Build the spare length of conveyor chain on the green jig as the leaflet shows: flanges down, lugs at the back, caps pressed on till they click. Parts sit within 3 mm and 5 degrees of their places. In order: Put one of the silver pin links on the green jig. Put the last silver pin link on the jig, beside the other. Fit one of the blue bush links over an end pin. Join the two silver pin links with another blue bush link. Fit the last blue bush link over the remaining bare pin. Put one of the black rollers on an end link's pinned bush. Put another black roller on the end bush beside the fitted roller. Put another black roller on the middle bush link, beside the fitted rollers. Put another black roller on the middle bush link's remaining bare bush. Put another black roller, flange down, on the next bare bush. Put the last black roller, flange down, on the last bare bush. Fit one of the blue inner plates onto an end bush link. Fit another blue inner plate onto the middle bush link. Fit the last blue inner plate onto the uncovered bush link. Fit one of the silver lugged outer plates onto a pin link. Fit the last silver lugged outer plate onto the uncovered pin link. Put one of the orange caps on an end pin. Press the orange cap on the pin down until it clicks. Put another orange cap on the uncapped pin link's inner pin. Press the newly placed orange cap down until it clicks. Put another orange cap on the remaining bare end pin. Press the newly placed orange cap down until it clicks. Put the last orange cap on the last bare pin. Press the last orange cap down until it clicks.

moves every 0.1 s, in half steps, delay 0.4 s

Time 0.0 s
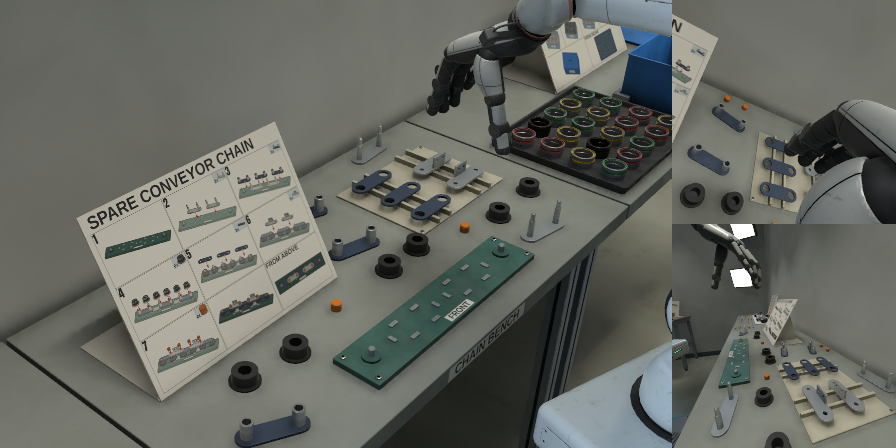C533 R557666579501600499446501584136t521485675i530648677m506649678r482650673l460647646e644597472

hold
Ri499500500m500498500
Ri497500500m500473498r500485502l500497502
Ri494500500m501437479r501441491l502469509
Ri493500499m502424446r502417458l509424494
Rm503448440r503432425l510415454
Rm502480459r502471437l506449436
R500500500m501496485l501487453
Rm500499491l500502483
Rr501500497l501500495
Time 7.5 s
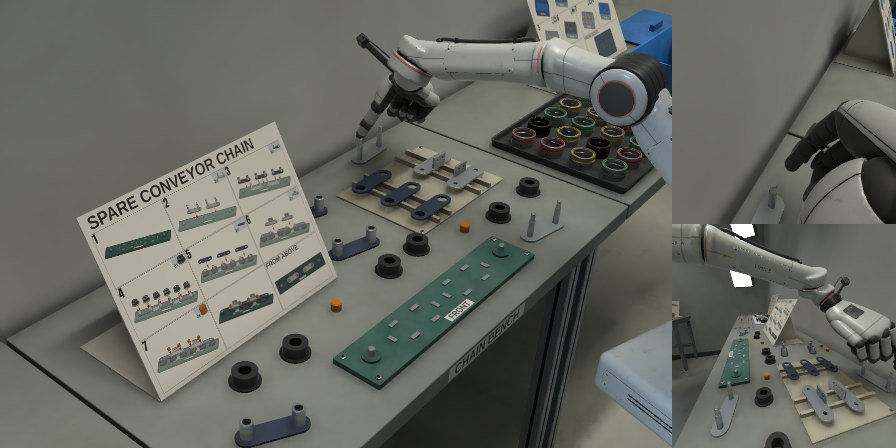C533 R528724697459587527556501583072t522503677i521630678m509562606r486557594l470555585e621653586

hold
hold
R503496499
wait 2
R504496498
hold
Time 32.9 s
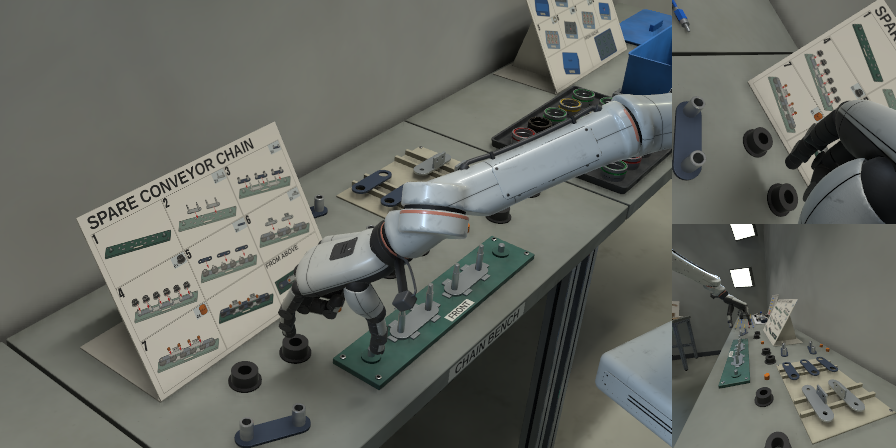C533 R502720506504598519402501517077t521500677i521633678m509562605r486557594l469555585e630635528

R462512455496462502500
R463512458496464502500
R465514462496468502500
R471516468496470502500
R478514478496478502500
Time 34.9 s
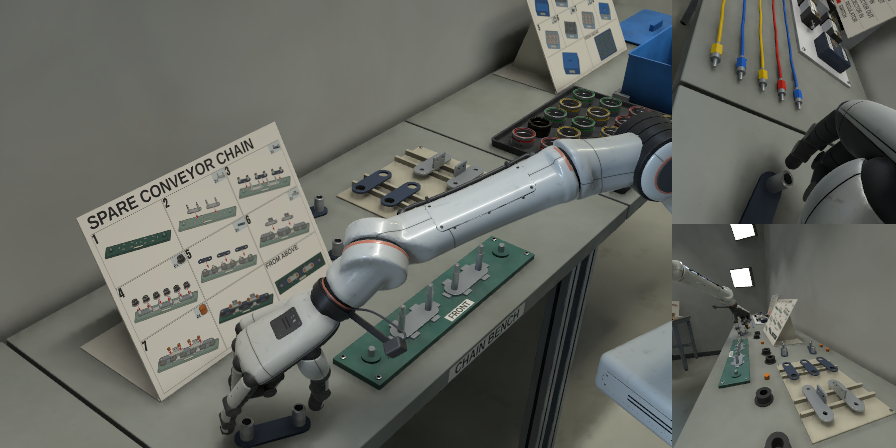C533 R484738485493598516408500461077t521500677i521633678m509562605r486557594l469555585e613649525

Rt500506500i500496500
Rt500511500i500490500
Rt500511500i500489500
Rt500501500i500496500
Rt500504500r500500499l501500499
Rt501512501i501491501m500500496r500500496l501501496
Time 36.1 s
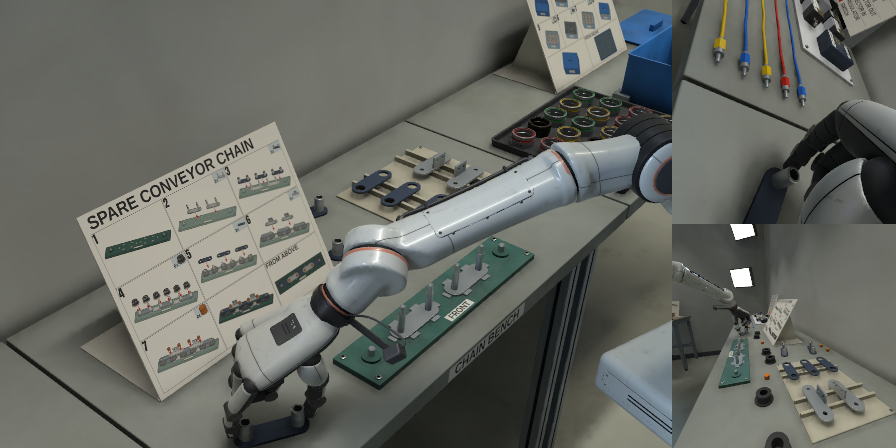C533 R484739485493598516408500461062t521510677i521625678m509562601r486557590l470556581e613649525

Rm500500496r499501496l500501497
R502488501m500500496r499501496l500501497
R503470502m500500496l500501497
R512450511500496500500m500501497r500502498l500501498
R530440530500490500500
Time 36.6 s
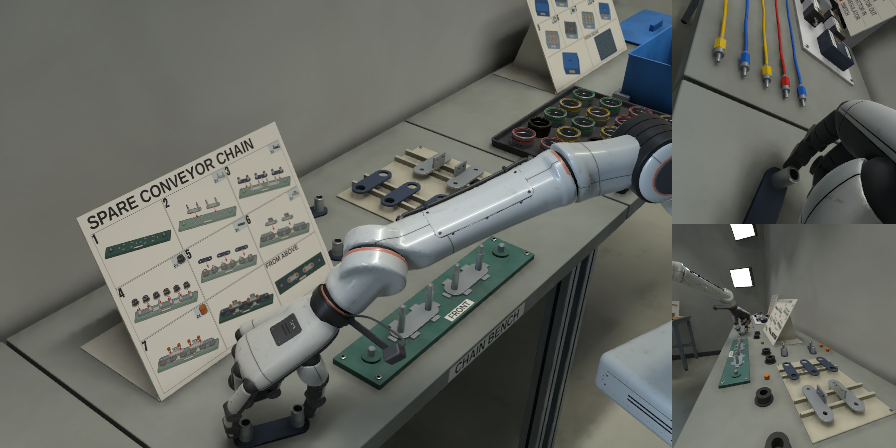C533 R484739485493598516408500461062t521510677i521624678m509562594r486558583l470558575e613649525

R545440547500486500500
R555442558500484500500i501480500m500501499r499502499
R558448561498482499500
R561452563499482497500
R562454566501482498500
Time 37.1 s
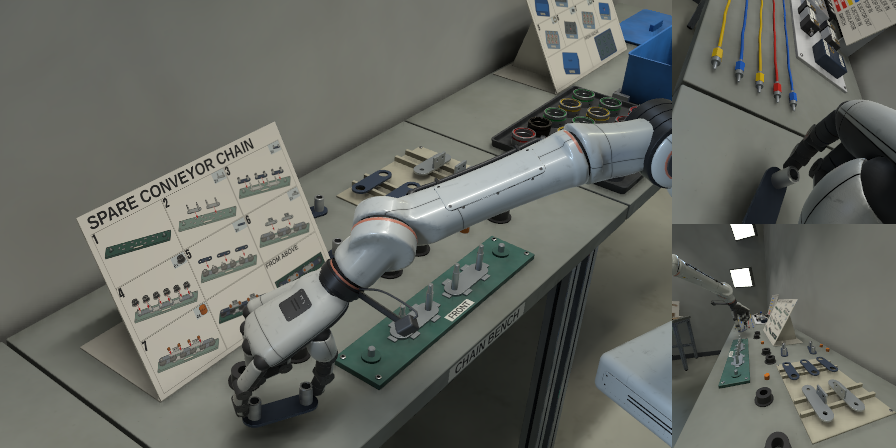C533 R489728491491598516411499455062t521511677i521624678m509563590r486559580l469560572e620641529

R563458564501484498500
R565462568501484496500
R565464568501484496500
R567470569501482496500
R569482570501482496500
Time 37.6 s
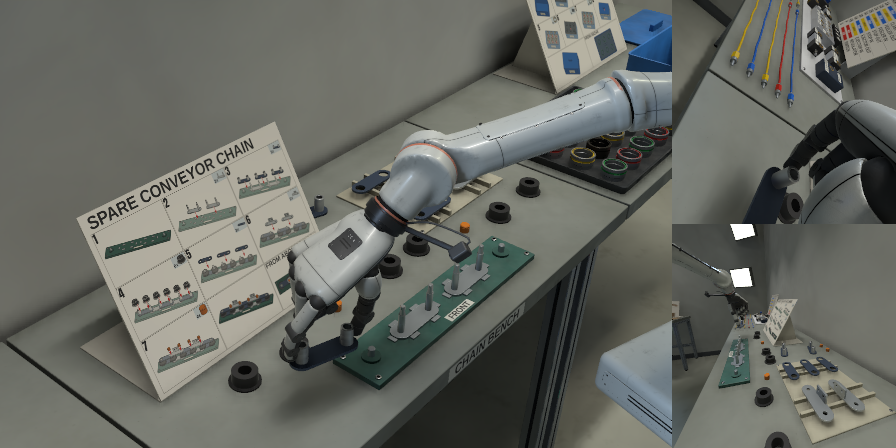C533 R507714510487598514420498440063t521511677i521624678m509564589r485561579l469560572e638629539

R564500567499484497500
R551524556499486497500
R538540540501486496500
R522544522502490497500
R511536509502494497500
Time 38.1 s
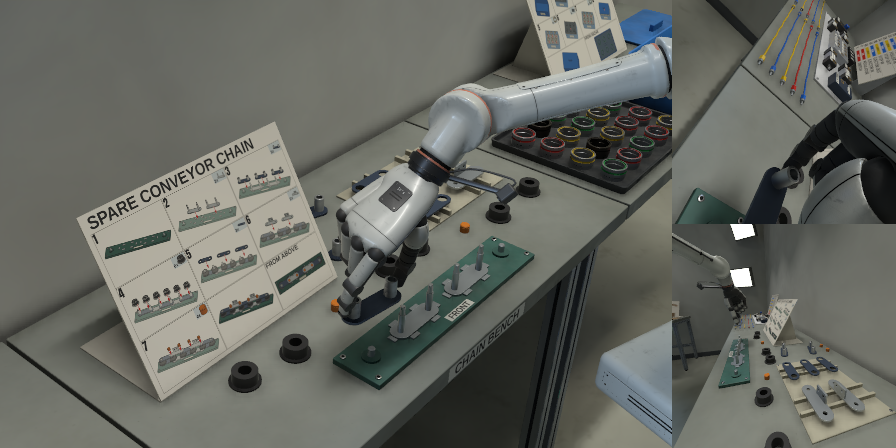C533 R523709526485598512430498428063t521511677i521624678m509564589r485561579l469560572e653623545

hold
hold
R502496501500500500500
hold
hold
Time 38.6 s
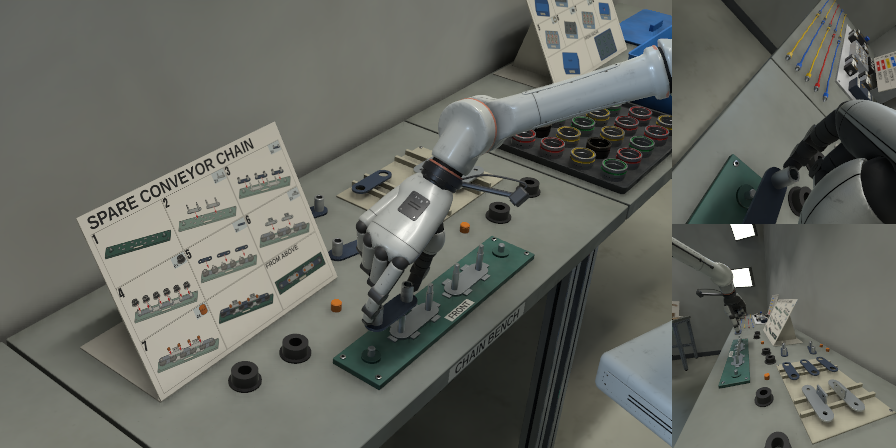C533 R528719532486598511436500423063t521511677i521624678m509564589r485561579l469560572e653623546

R502500501
R501504503501498503500
R501510503
R502512501
R502514501
R502514501
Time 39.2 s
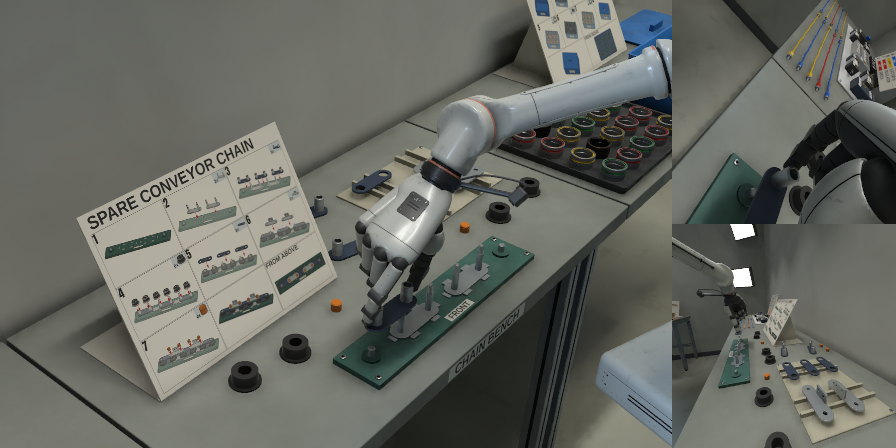C533 R528719532486598511437500423063t521511677i521624678m509564589r485561579l469560572e653624546

R502510501
R503506499
R503504499
R503504499
R502504501
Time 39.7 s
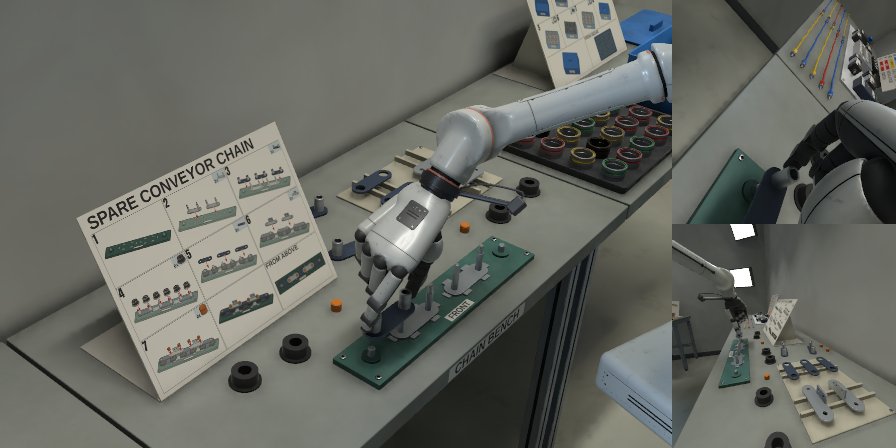C533 R527724532485598511437499422063t521511677i521624678m509564589r485561579l469560572e652624546

R502504501
hold
hold
R502506501498500499500
R502510501
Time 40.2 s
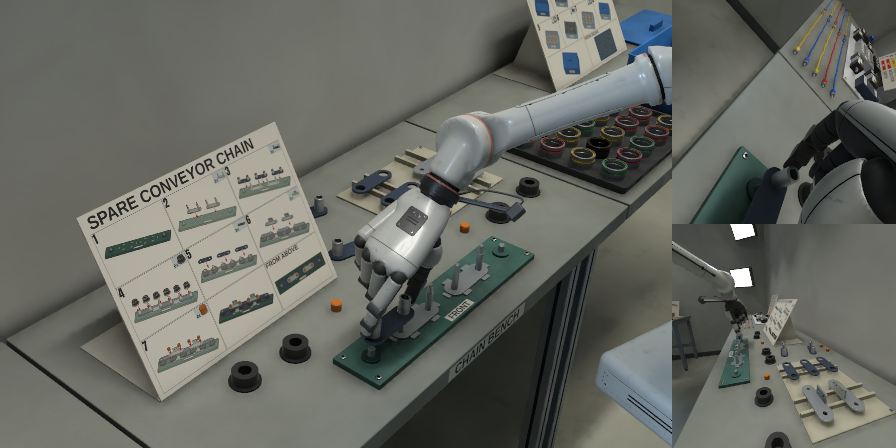C533 R527726532485598512437499422063t521511677i521625678m509564589r485561579l469560572e651624547

R502512501498500499500
R502510501
R502508501
R503504499
R503502499
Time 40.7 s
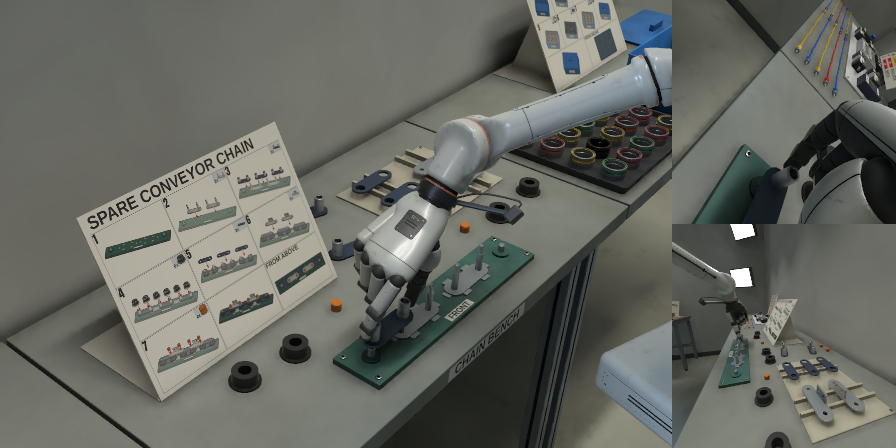C533 R527728532486598511437499422063t521511677i521625678m509564589r485561579l469560572e649624547

R503502499
R502504501
R502502501
R503500499
hold
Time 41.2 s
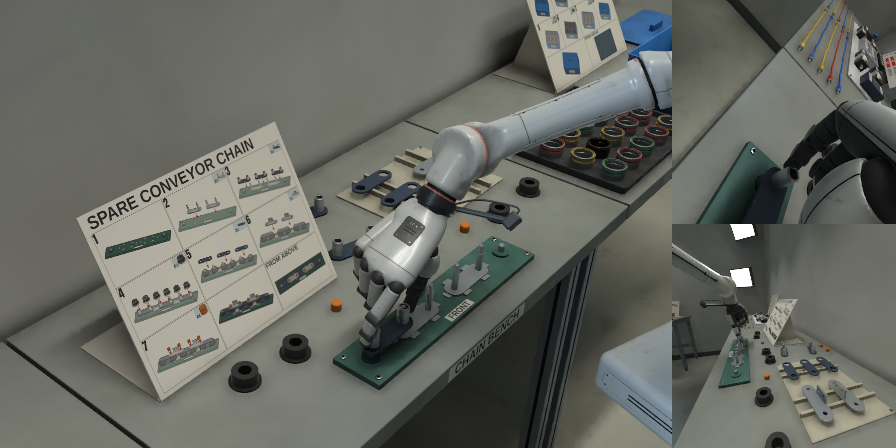C533 R527730532486598511437499422063t521511677i521625678m509564589r485561579l469560572e649625547

hold
hold
R502504501498500499500t500519499
R501510503
R502512501498500499500
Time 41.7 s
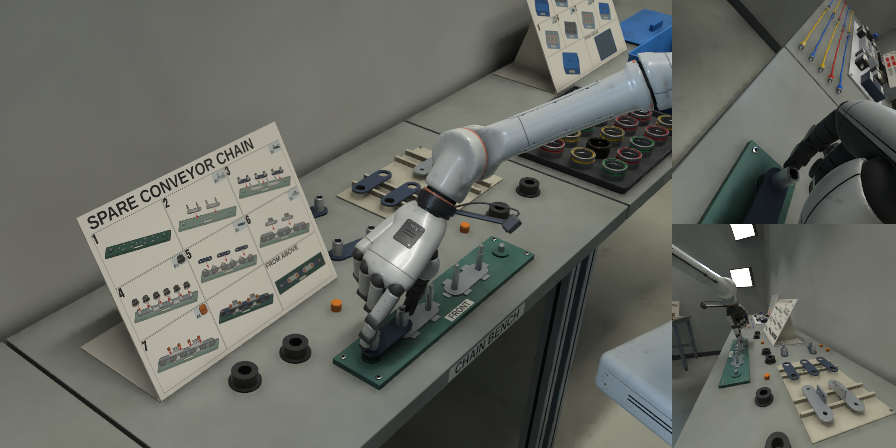C533 R527731532486598511437499422063t521511677i521625678m509564589r485561579l469560572e648625547

R503508499t500515499i502484500
R502504501t500505500i501495500
Rt500499500i500501500
Rt500499500i499501500
Rt500498500i499501500
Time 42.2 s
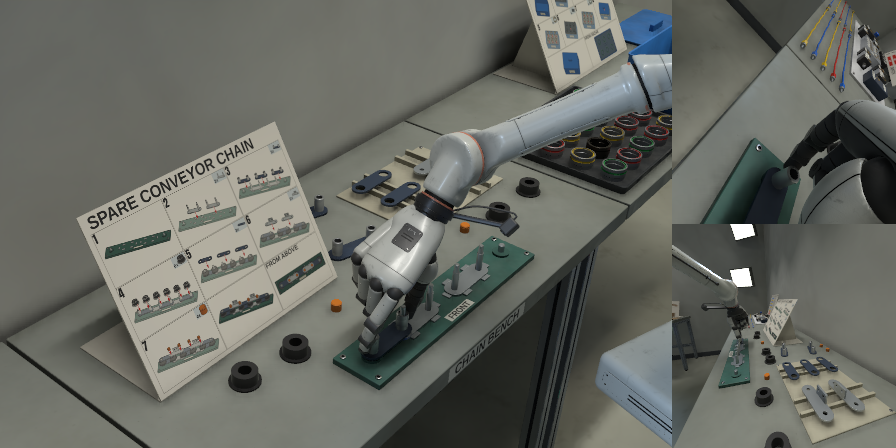C533 R527734532487599509437499422063t521510677i522625678m509564589r485561579l469560572e647625547

Rt500498500i500502500
Rt500494500i500505500m500499503r500499502l500499502
R503498499t500494500m500499508
Ri500502500m500499508r500497508l501497507
Rm500500509r500498506l502496506
Rm500499508l501498507
Rm500499507r500500503l501500505
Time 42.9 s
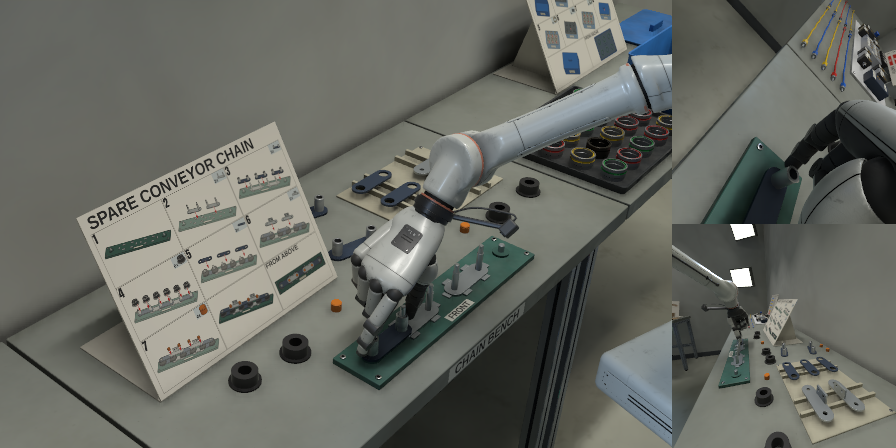C533 R527734532487599509437499422072t521504677i521631678m509563593r486560581l468559574e646625547

Rr500500503
Rr500500503l501500503
Rr500500503
R502494501r500500503
R502476501
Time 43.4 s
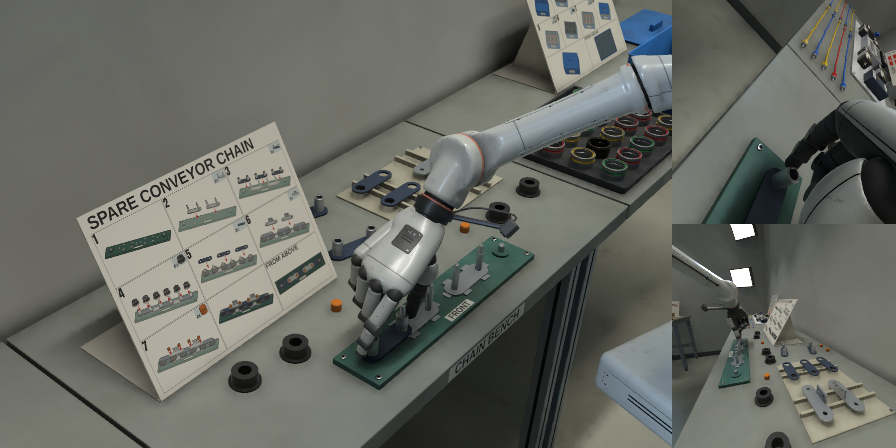C533 R527734532487599509437499422074t521502677i521632678m509562605r486558589l470556583e646625547

R507456500t500498500i500502500r500499502
R529440500500502500500
R552434506500504500500
R564430519500506500500
R562432537501506498500
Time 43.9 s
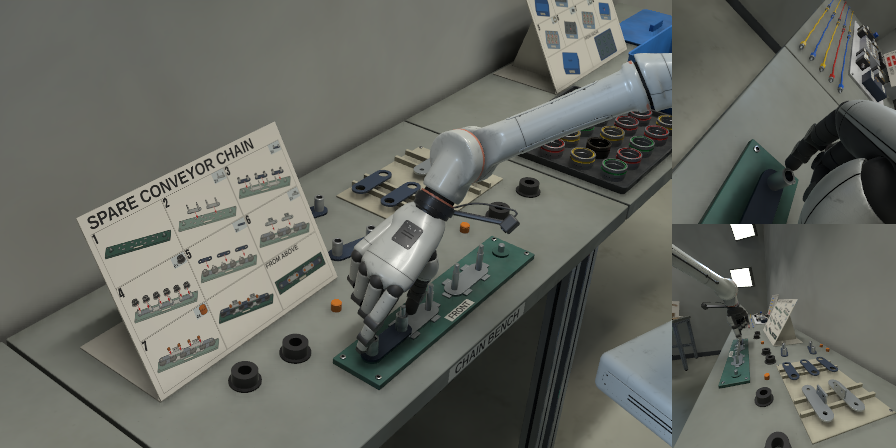C533 R528729532487599509437499422074t521502677i521632678m509562605r486557593l470555585e649625547

R546436557501506498500
R527440574499506497500
R507448587501508496500
R491458593502508497500
R479468596502506497500
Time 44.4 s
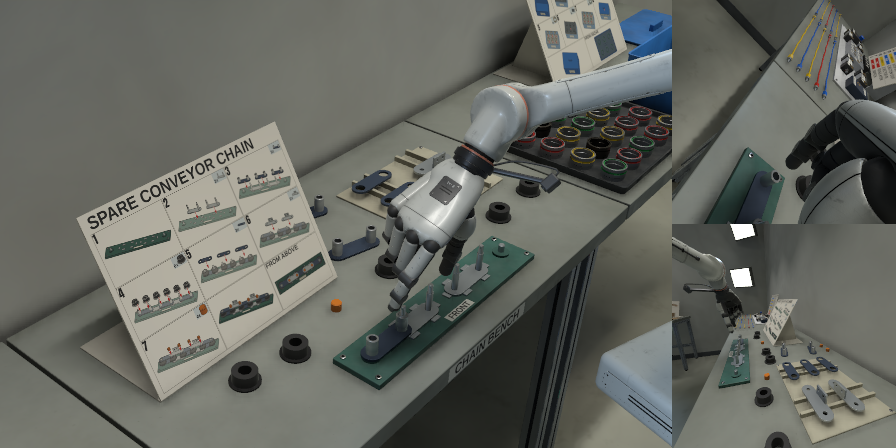C533 R542711540485598510433498426076t521500677i521633678m509562605r486557594l470555585e669621546

R471478596502506497500
R464488596501506498500
R460496596503508499500
R456506591503508499500
R454512590502506501500
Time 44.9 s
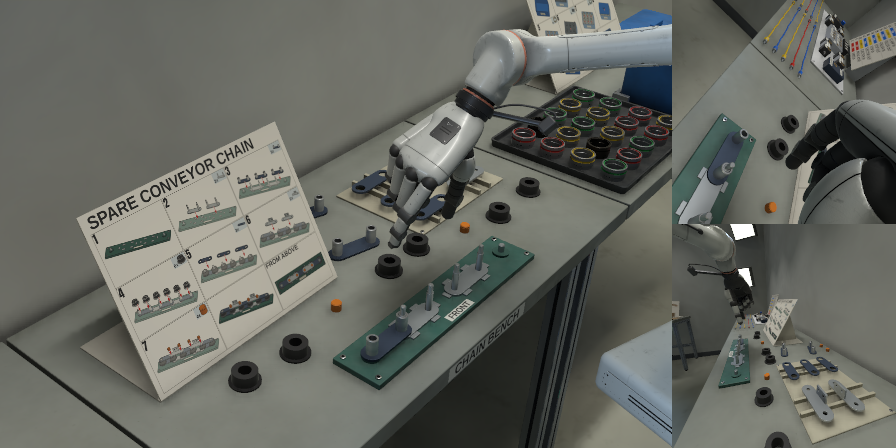C533 R539700564488599511429499430076t521500677i521633678m509562605r486557594l470555585e663622549

R454526587502506501500
R453538581503508502500
R456552569503508502500
R459564561503506502500
R470574545503506502500
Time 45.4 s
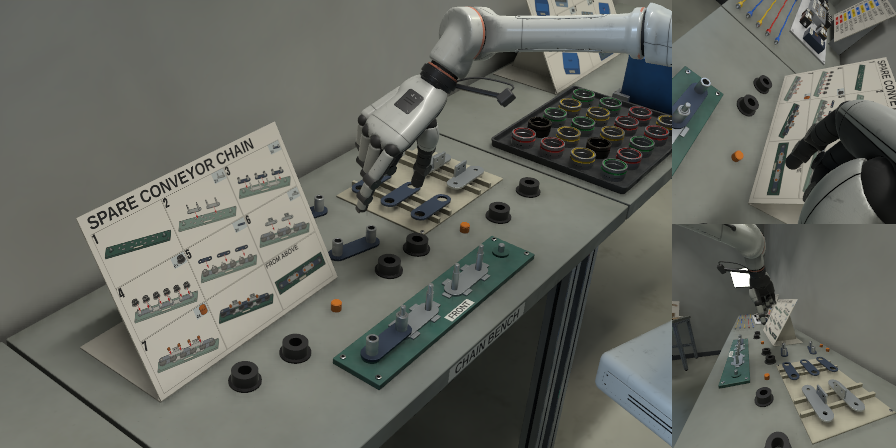C533 R526703590489599512425500434076t521500677i521633678m509562605r486557594l470555585e646627560

R480574530502506504500
R490562515502504504500
R497548505502504504500
R501524498
R503506499502500501500
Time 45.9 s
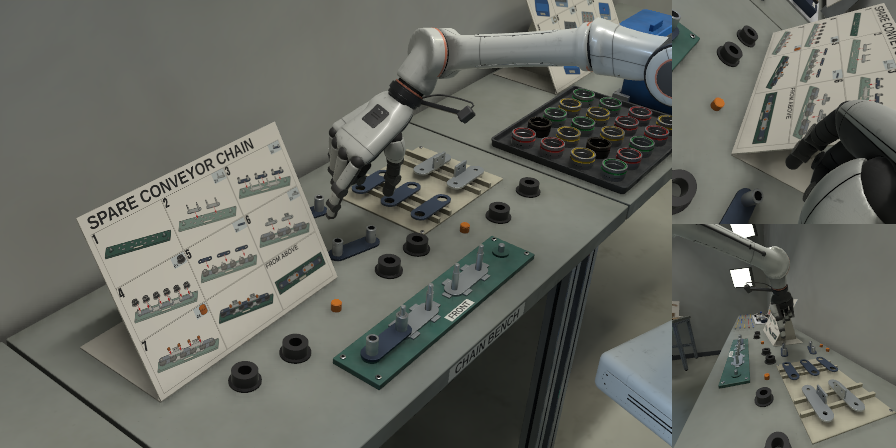C533 R516721604490599513421500439076t521500677i521633678m509562605r486557594l470555585e633635569

hold
hold
hold
hold
R502496497
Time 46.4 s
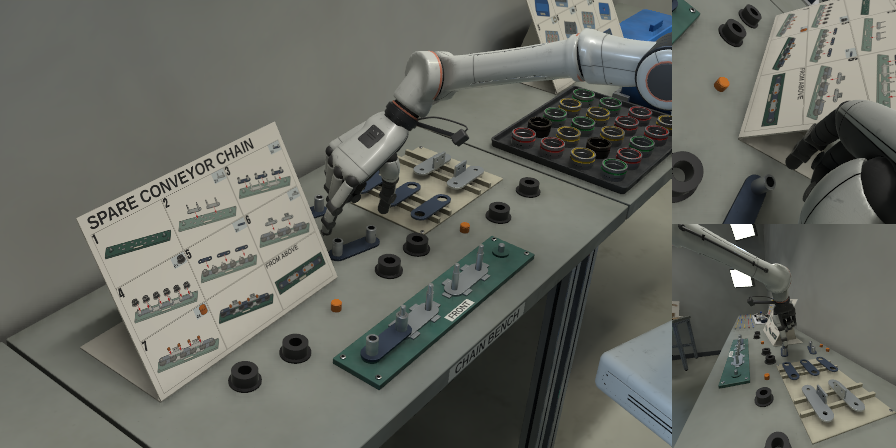C533 R515728606490598514420500440076t521500677i521633678m509562605r486557594l470555585e632636570

hold
R504496498
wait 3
R499512497
R499524494
R501534496
